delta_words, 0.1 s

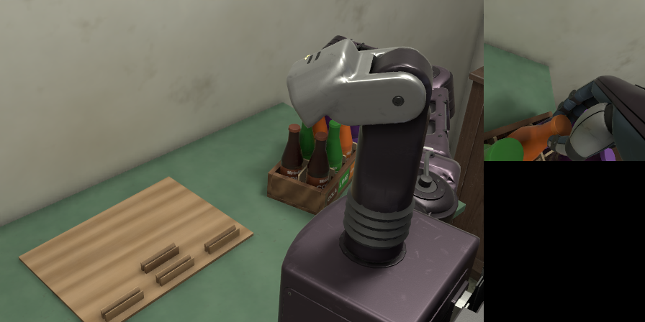R 188 736 1276, 4 100 6, -6 -6 100, 15, tips 12 24 104, 20 52 105, 5 52 105, -9 36 47, -18 35 43. Base. Camera 915, 1 58 82, 100 -1 0

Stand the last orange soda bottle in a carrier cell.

R down 1 tipaway 0 close 15t503522492i497485494m500493497r500499501l500500500 B500500500
